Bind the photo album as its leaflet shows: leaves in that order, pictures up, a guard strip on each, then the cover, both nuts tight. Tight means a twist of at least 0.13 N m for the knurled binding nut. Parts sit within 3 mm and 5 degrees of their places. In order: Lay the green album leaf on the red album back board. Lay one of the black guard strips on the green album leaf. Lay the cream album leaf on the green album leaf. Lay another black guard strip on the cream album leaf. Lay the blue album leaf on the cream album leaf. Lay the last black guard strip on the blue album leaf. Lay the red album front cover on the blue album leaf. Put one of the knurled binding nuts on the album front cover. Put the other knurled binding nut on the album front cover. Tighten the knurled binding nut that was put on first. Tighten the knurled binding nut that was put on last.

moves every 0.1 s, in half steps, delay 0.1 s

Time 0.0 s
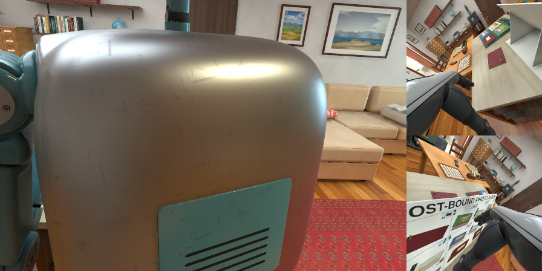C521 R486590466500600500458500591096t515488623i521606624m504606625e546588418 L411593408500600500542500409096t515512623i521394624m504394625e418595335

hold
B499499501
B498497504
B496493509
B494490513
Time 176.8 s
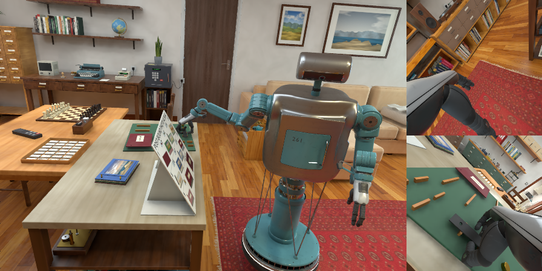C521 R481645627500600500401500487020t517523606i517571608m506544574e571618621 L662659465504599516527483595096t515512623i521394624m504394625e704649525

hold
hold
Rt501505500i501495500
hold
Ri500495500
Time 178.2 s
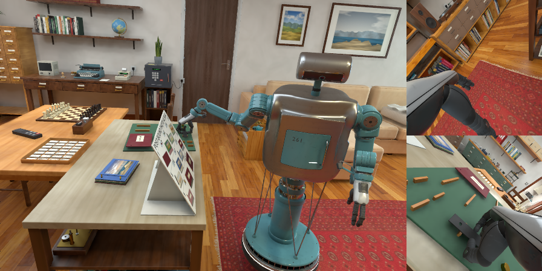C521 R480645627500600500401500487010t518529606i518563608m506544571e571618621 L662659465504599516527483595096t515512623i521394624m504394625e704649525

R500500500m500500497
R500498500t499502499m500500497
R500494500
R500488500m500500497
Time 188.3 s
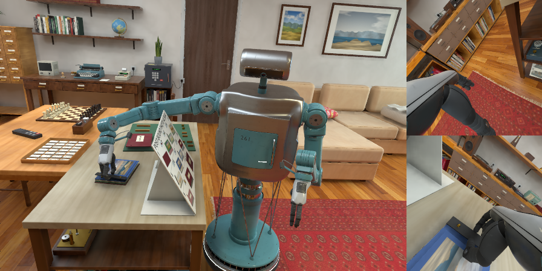C521 R412642484511599500494500400010t518529607i518562608m506545564e441592570 L599659461504599516527483595096t515512623i521394624m504394625e641649520

hold
R501502501
R500502503
R500504503
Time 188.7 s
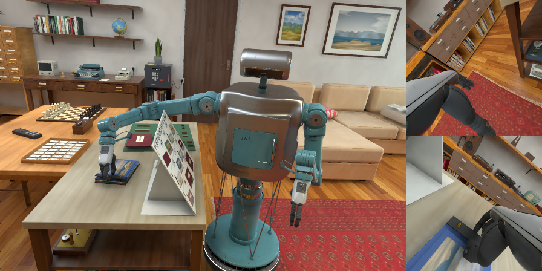C521 R412643484511599500494500400010t518529607i518562608m506545564e441592570 L599659460504599516527483595096t515512623i521394624m504394625e641649520

R500502503
hold
hold
hold
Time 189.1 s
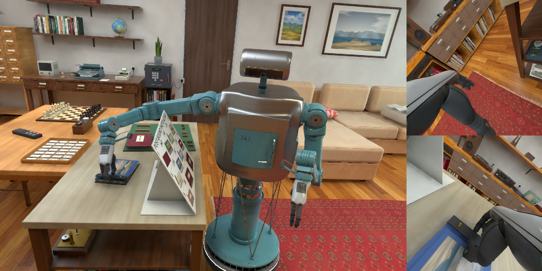C521 R412643484511599500494500400010t518529607i518563608m506545564e441593571 L599659460504599516527483595096t515512623i521394624m504394625e641649520

R500502500
R499502499503500500500
R499504499507500499500
R499502499507500499500
R500502500506500500500
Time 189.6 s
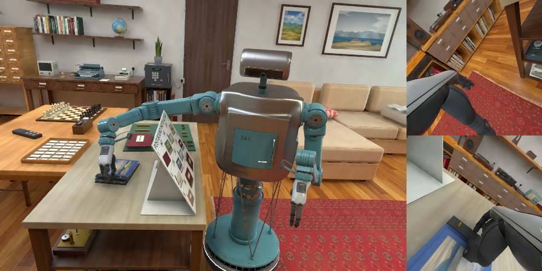C521 R412644484512599502494503400010t518529607i518563608m506545564e441592569 L599659460504599516527483595096t515512623i521394624m504394625e641649520

R500504500506500500500e497492494
R500504500503500500500
R500502500
hold
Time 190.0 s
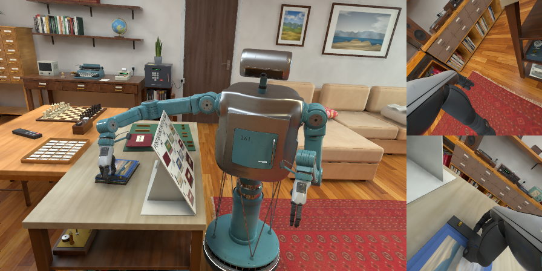C521 R412644484512599506494506400010t518529607i518563608m506545564e440591568 L599659460504599516527483595096t515512623i521394624m504394625e641649520

hold
hold
Rt499501499i500498499
Rt501500500i500499500
Rt500499500i500501500
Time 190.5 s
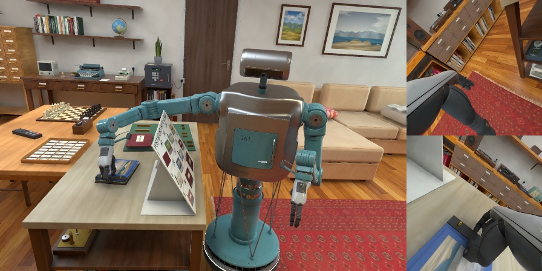C521 R412644484512599505494506400010t518529607i518563608m506545564e440591568 L599659460504599516527483595096t515512623i521394624m504394625e641649520

Rt500498500i500502500
Rt500497501i500503500
Rt499496501i499503500
Rt498490500i499509500m500499504
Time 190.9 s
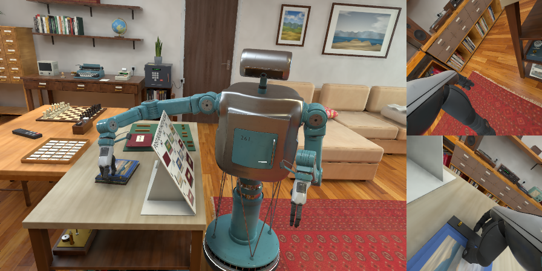C521 R412644484512599505494506400013t518527607i518565608m506545564e440591568 L599659460504599516527483595096t515512623i521394624m504394625e641649520

Rt498489500i499510499m500500506
Rt496489500m500499507
Rt498492499m500500505
Rm500500504
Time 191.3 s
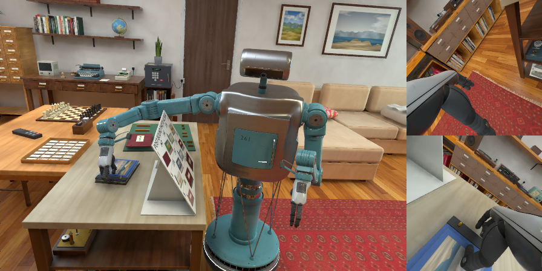C521 R412644484512599505494506400029t515516607i516575607m506544571e440591568 L599659460504599516527483595096t515512623i521394624m504394625e641649520

Rt500497498
Rt501498498
Rt501499498
Rt501500498
hold
Rt501500498
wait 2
Rt501504499i501495500
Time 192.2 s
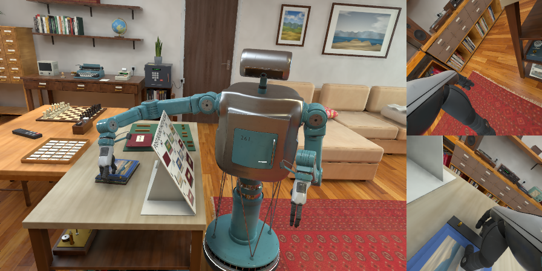C521 R412644485512599506494506400028t516517607i516576607m506544574e440591568 L599659460504599516527483595096t515512623i521394624m504394625e641649520

Rt500505500
Rt500505500i500495500
Ri500495500
Ri500495500
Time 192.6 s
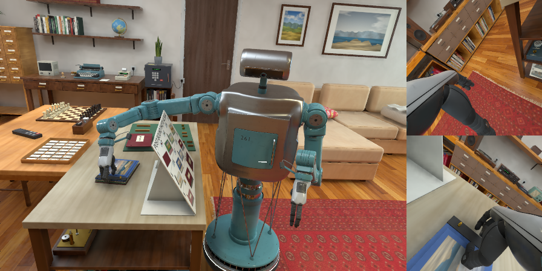C521 R412644485512599505494506400020t516522606i517569607m506544574e440591568 L599659460504599516527483595096t515512623i521394624m504394625e641649520

Rt501502500i501495500
Rt501504500i501495500
Ri501496500
Rt500504500i500496500
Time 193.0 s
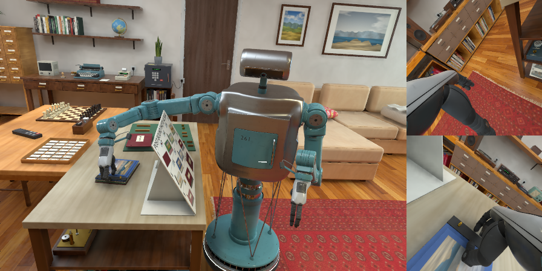C521 R412644485512599505494506400014t517525606i518564607m506544574e440591568 L599659460504599516527483595096t515512623i521394624m504394625e641649520

Rt500504500i500496500
Rt500504500i499500500
Rt500500499i500499500
Rt501502498i501497498m500500499
Ri501495498m500500497
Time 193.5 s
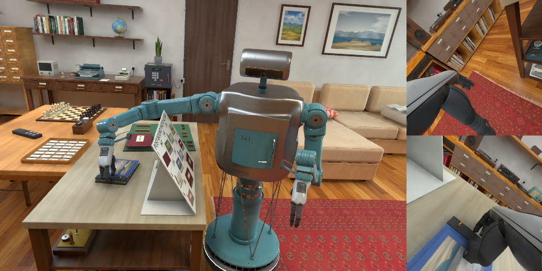C521 R412644485512599505494506400011t517528607i518563608m507544574e440591568 L599659460504599516527483595096t515512623i521394624m504394625e641649520

Rt500503499
Rt500502500m500500497
Rt500502500i500497499m500500497
Rt500502500i500497499m500500497
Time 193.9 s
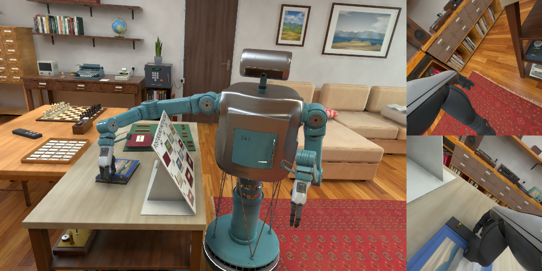C521 R412644484512599505494506400007t518530605i518560607m507544571e440591568 L599659460504599516527483595096t515512623i521394624m504394625e641649520

Rt500502500m500500497
Rt500502500i500497500m500500497
Rt500502500m500500497
Ri500496499
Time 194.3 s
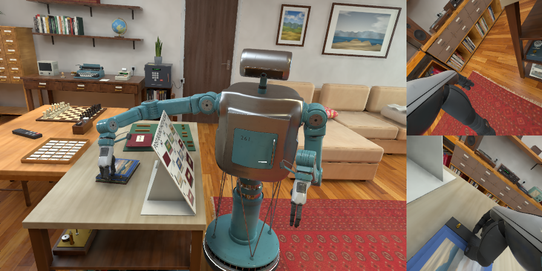C521 R412644484512599505494506400003t518533605i518558607m507544567e440591568 L599659460504599516527483595096t515512623i521394624m504394625e641649520

Rt500502500
Ri500496499m500501499
Rt500502500
hold
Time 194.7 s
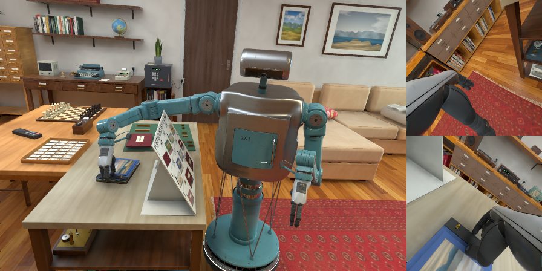C521 R412644484512599505494506400000t518535605i519556607m507545565e440591568 L599659460504599516527483595096t515512623i521394624m504394625e641649520

Rt500502500i500496499
Ri501496498
R499502499t500502499i501496498
Rt500502499
